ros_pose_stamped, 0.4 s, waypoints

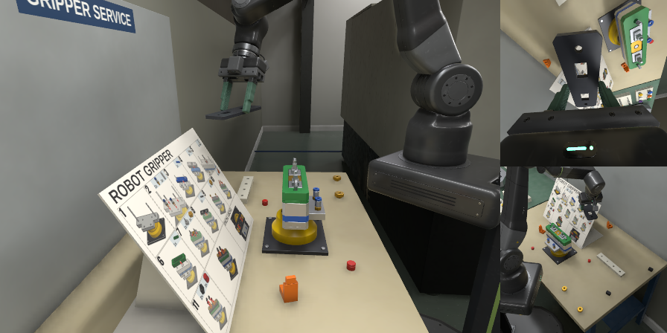R 365 416 1094, -17 39 -91, -92 -40 0, 56. Base. Camera -294 848 1201, 77 -55 -32, -59 -81 -3
pose: {position: {x: 0.3653, y: 0.4156, z: 1.0937}, orientation: {x: -0.817, y: 0.534, z: 0.181, w: 0.120}}
gripper: {position: 0.0556}
base: {forward: 0.0000, left: 0.0000, turn_left: 0.000}

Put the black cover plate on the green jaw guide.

pose: {position: {x: 0.2326, y: 0.3703, z: 1.0502}, orientation: {x: -0.895, y: 0.390, z: 0.199, w: 0.088}}
gripper: {position: 0.0457}
